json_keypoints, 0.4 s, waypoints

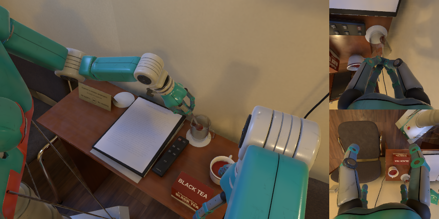R 518 -197 1066, 0 0 -100, 0 100 0, 126, tips 0 -73 123, 72 0 123, 0 72 123, -72 0 123. L 546 188 891, 55 -10 -83, -8 98 -16, 0, tips 0 2 121, 5 0 122, 0 -7 122, -7 0 122. Camera 369 -325 1517, 12 64 -76, 98 -21 -2
{"right": {"points": [518.7, -197.4, 1185.9, 518.5, -270.5, 1065.9, 518.3, -124.4, 1065.9], "thumb": [0.0, -72.5, 123.2], "index": [72.4, 0.0, 123.3], "middle": [0.0, 72.4, 123.3], "ring": [-72.4, 0.0, 123.3]}, "left": {"points": [479.8, 199.5, 990.5, 544.8, 197.9, 889.2, 546.3, 178.2, 892.4], "thumb": [0.0, 1.8, 121.0], "index": [5.2, 0.0, 121.6], "middle": [0.0, -7.2, 122.1], "ring": [-7.4, 0.0, 122.0]}}

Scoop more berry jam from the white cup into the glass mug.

{"right": {"points": [518.5, -197.4, 1185.9, 518.5, -270.4, 1065.9, 518.3, -124.3, 1066.0]}, "left": {"points": [479.2, 202.1, 1001.0, 544.2, 200.7, 899.6, 545.7, 181.0, 902.9], "thumb": [-1.0, -14.2, 110.0], "index": [-23.8, -7.0, 96.6], "middle": [-2.0, 31.8, 77.1], "ring": [32.6, -1.0, 66.0]}}
